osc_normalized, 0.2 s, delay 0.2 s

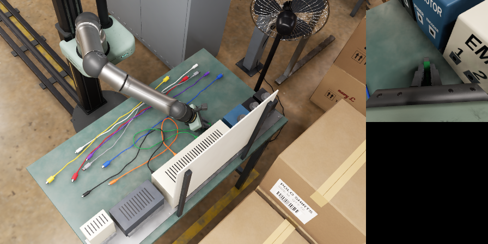R 715 133 920, 33 58 -74, 87 -48 0, 14. Camera 1180 -584 2336, -33 39 -86, 68 73 7

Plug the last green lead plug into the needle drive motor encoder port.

[0.000, 0.000, 0.078, 0.000, 0.000, -0.006, 0.99]
